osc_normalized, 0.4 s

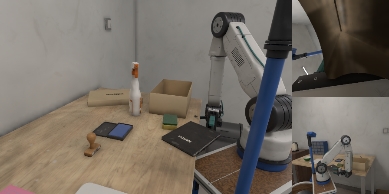R 398 78 8, -66 75 -1, 0 0 -100, 56. Camera -82 641 402, 84 -43 -34, -45 -89 2

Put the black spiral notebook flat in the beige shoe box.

[-0.047, 0.054, -0.002, 0.000, 0.000, 0.000, -0.01]
